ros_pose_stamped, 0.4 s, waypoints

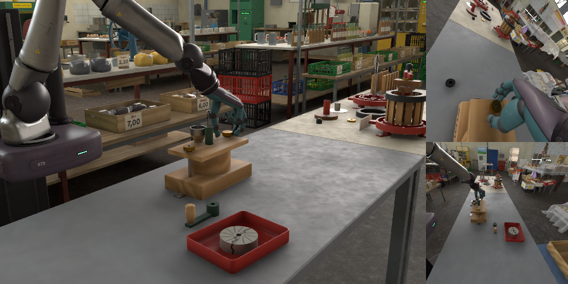R 423 383 127, 0 -2 -100, 49 87 -1, 38, tips 15 20 124, 24 73 125, 6 73 125, -10 40 66, -21 39 60. Base. Camera 1155 -554 446, -62 74 -28, 77 64 -1
pose: {position: {x: 0.4228, y: 0.3829, z: 0.1271}, orientation: {x: 0.253, y: 0.967, z: -0.008, w: 0.002}}
gripper: {position: 0.0377}
thumb: {thumb_x: 0.0151, thumb_y: 0.0204, thumb_z: 0.1242}
index: {index_x: 0.0238, index_y: 0.0732, index_z: 0.1254}
middle: {middle_x: 0.0060, middle_y: 0.0730, middle_z: 0.1250}
ring: {ring_x: -0.0100, ring_y: 0.0403, ring_z: 0.0657}
little: {little_x: -0.0212, little_y: 0.0390, little_z: 0.0596}
base: {forward: 0.0000, left: 0.0000, turn_left: 0.000}

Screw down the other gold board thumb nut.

pose: {position: {x: 0.4242, y: 0.3838, z: 0.1294}, orientation: {x: -0.155, y: 0.988, z: -0.002, w: 0.000}}
gripper: {position: 0.0378}
thumb: {thumb_x: 0.0152, thumb_y: 0.0206, thumb_z: 0.1242}
index: {index_x: 0.0240, index_y: 0.0737, index_z: 0.1254}
middle: {middle_x: 0.0053, middle_y: 0.0736, middle_z: 0.1250}
ring: {ring_x: -0.0101, ring_y: 0.0403, ring_z: 0.0657}
little: {little_x: -0.0209, little_y: 0.0389, little_z: 0.0597}
base: {forward: -0.0001, left: -0.0001, turn_left: 0.000}
